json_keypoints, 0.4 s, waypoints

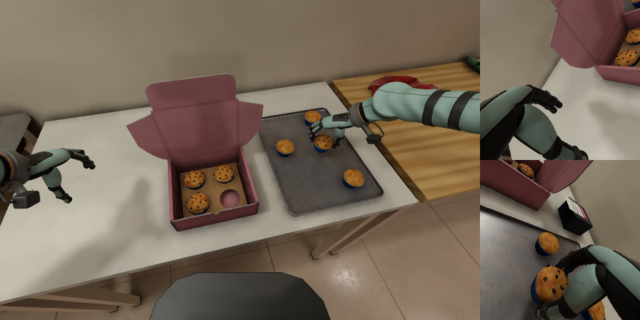R 536 -256 74, 0 0 -100, 48 88 0, 53, tips 13 5 105, 20 71 105, 5 71 105. L 338 344 175, 0 0 -100, -99 13 0, 70, tips 13 2 104, 18 -80 105, 4 -81 105. Base. Head 0 50. Camera 105 0 571, 59 0 -81, 0 -100 0
{"right": {"points": [535.6, -255.8, 194.4, 518.0, -288.0, 74.5, 553.4, -224.0, 74.4], "thumb": [12.8, 5.4, 104.8], "index": [19.9, 71.2, 105.4], "middle": [5.4, 71.1, 105.2]}, "left": {"points": [338.1, 343.9, 295.0, 293.0, 349.5, 175.1, 382.2, 338.0, 174.8], "thumb": [12.9, 2.0, 104.4], "index": [17.8, -80.3, 105.3], "middle": [3.9, -80.8, 105.2]}, "base": [0.0, 0.0, 0.000], "head": [-0.001, 0.873]}

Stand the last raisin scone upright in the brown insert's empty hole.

{"right": {"points": [499.8, -194.5, 242.3, 485.7, -219.9, 122.4, 513.6, -169.4, 122.2], "thumb": [12.9, 8.3, 104.8], "index": [19.8, 68.8, 105.4], "middle": [5.4, 69.8, 105.1]}, "left": {"points": [337.2, 344.3, 294.8, 292.1, 349.9, 175.0, 381.5, 338.4, 174.7], "thumb": [12.9, 2.1, 104.4], "index": [17.9, -80.3, 105.3], "middle": [3.9, -81.0, 105.2]}}
